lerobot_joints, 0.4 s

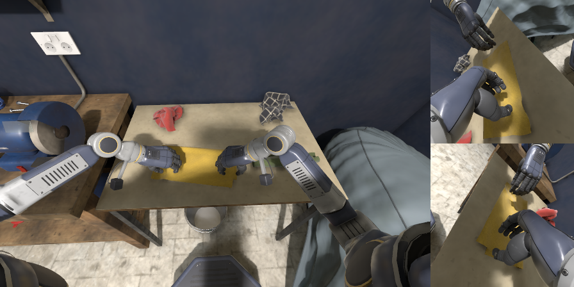R joints 48 39 -71 106 61 -81 -41, 427 -78 859, 11 -2 -99, 20 98 0, 36, tips 15 21 124, 21 72 125, 4 72 125, -12 73 122, -28 74 109. L joints 63 72 -99 99 99 -52 -65, 452 153 852, 22 -4 -98, -4 100 -5, 36, tips 15 -21 125, 21 -72 125, 4 -72 126, -13 -73 122, -28 -75 109. Torso joints 547. Base. Head -3 50. Camera 110 -4 1403, 64 -4 -77, -5 -100 0
{"right_j1.pos": 48.5, "right_j2.pos": 39.5, "right_j3.pos": -71.3, "right_j4.pos": 105.6, "right_j5.pos": 60.8, "right_j6.pos": -81.3, "right_j7.pos": -40.5, "right_grip.pos": 38, "right_thumb_x.pos": 15.0, "right_thumb_y.pos": 21.0, "right_thumb_z.pos": 124.1, "right_index_x.pos": 21.0, "right_index_y.pos": 71.9, "right_index_z.pos": 125.2, "right_middle_x.pos": 4.3, "right_middle_y.pos": 72.5, "right_middle_z.pos": 125.3, "right_ring_x.pos": -12.1, "right_ring_y.pos": 72.6, "right_ring_z.pos": 121.8, "right_little_x.pos": -27.9, "right_little_y.pos": 74.4, "right_little_z.pos": 109.3, "left_j1.pos": 63.2, "left_j2.pos": 72.1, "left_j3.pos": -99.3, "left_j4.pos": 98.9, "left_j5.pos": 99.3, "left_j6.pos": -51.6, "left_j7.pos": -65.2, "left_grip.pos": 37, "left_thumb_x.pos": 15.0, "left_thumb_y.pos": -21.0, "left_thumb_z.pos": 124.7, "left_index_x.pos": 20.8, "left_index_y.pos": -71.9, "left_index_z.pos": 125.3, "left_middle_x.pos": 4.0, "left_middle_y.pos": -71.9, "left_middle_z.pos": 125.6, "left_ring_x.pos": -12.5, "left_ring_y.pos": -72.6, "left_ring_z.pos": 121.9, "left_little_x.pos": -27.7, "left_little_y.pos": -74.7, "left_little_z.pos": 109.3, "t1.pos": 546.5, "forward.pos": 0.0, "left.pos": 0.0, "turn_left.pos": 0.0, "pan.pos": -3.1, "tilt.pos": 49.9}

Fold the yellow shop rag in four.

{"right_j1.pos": 47.0, "right_j2.pos": 36.7, "right_j3.pos": -76.2, "right_j4.pos": 107.4, "right_j5.pos": 55.6, "right_j6.pos": -77.6, "right_j7.pos": -38.8, "right_grip.pos": 38, "right_thumb_x.pos": 15.1, "right_thumb_y.pos": 20.9, "right_thumb_z.pos": 124.1, "right_index_x.pos": 20.9, "right_index_y.pos": 72.0, "right_index_z.pos": 125.2, "right_middle_x.pos": 4.4, "right_middle_y.pos": 72.6, "right_middle_z.pos": 125.3, "right_ring_x.pos": -12.1, "right_ring_y.pos": 72.6, "right_ring_z.pos": 121.8, "right_little_x.pos": -27.8, "right_little_y.pos": 74.6, "right_little_z.pos": 109.3, "left_j1.pos": 64.4, "left_j2.pos": 70.1, "left_j3.pos": -97.4, "left_j4.pos": 93.2, "left_j5.pos": 106.1, "left_j6.pos": -59.9, "left_j7.pos": -84.5, "left_grip.pos": 37, "left_thumb_x.pos": 15.2, "left_thumb_y.pos": -21.0, "left_thumb_z.pos": 124.7, "left_index_x.pos": 20.8, "left_index_y.pos": -72.0, "left_index_z.pos": 125.3, "left_middle_x.pos": 4.0, "left_middle_y.pos": -71.8, "left_middle_z.pos": 125.6, "left_ring_x.pos": -12.6, "left_ring_y.pos": -72.5, "left_ring_z.pos": 122.0, "left_little_x.pos": -27.7, "left_little_y.pos": -74.6, "left_little_z.pos": 109.3, "t1.pos": 546.8, "forward.pos": -0.1, "left.pos": 0.2, "turn_left.pos": 0.0, "pan.pos": -3.1, "tilt.pos": 49.9}
